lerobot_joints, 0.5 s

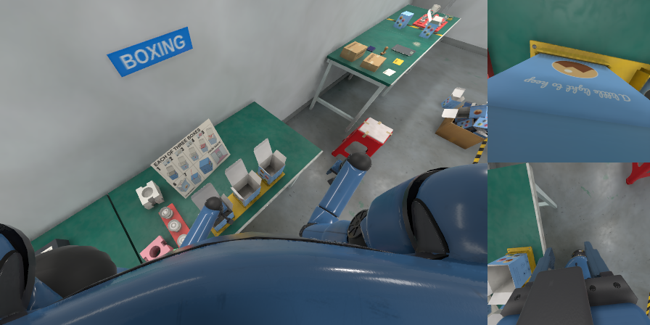R joints 43 3 110 0 -98 7, 384 -502 257, 18 -17 -97, -77 -64 -3, 60. L joints -27 -13 90 -1 -77 63, 310 101 52, 1 1 -100, 58 -82 0, 39. Torso joints 831. Base. Camera 97 -8 990, 50 -6 -87, -12 -99 0
{"right_j1.pos": 43.3, "right_j2.pos": 2.8, "right_j3.pos": 110.0, "right_j4.pos": 0.0, "right_j5.pos": -98.3, "right_j6.pos": 7.3, "right_grip.pos": 64, "left_j1.pos": -27.1, "left_j2.pos": -12.9, "left_j3.pos": 89.8, "left_j4.pos": -0.6, "left_j5.pos": -76.6, "left_j6.pos": 62.5, "left_grip.pos": 42, "t1.pos": 831.0, "forward.pos": 0.0, "left.pos": 0.0, "turn_left.pos": 0.0}

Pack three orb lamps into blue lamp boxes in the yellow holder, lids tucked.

{"right_j1.pos": 43.3, "right_j2.pos": 2.9, "right_j3.pos": 110.0, "right_j4.pos": 0.0, "right_j5.pos": -98.3, "right_j6.pos": 7.3, "right_grip.pos": 63, "left_j1.pos": -27.2, "left_j2.pos": -12.5, "left_j3.pos": 88.3, "left_j4.pos": -0.6, "left_j5.pos": -75.5, "left_j6.pos": 62.5, "left_grip.pos": 27, "t1.pos": 831.0, "forward.pos": 0.0, "left.pos": 0.0, "turn_left.pos": 0.0}
